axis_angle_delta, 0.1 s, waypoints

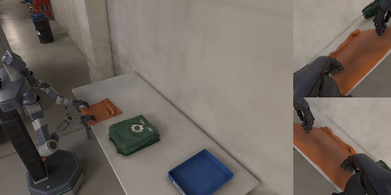R 440 -144 5, 36 9 -93, 90 23 37, 69, tips 15 5 124, 21 89 126, 4 89 125, -12 89 122, -28 91 109. L 447 63 4, 36 -9 -93, -90 21 -37, 68, tips 15 -5 124, 21 -88 125, 4 -89 125, -12 -89 122, -28 -91 109. Base. Camera 215 -1534 1231, 41 70 -59, 86 -51 -1

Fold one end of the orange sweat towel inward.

right position: -0.1 0.0 0.0; rotation: -0.36 0.92 -0.13 0.4; gripper: 6.8; thumb: 0.0 0.0 0.0; index: 0.0 0.0 0.0; middle: 0.0 0.0 0.0; ring: 0.0 0.0 0.0; little: 0.0 0.1 -0.1
left position: 0.1 0.0 0.0; rotation: -0.06 1.00 -0.03 0.2; gripper: 6.8; thumb: -0.1 0.0 0.0; index: 0.0 0.1 0.0; middle: 0.0 0.0 0.0; ring: 0.0 -0.1 0.0; little: 0.0 0.0 0.0
base: 0.0 0.0 0.0
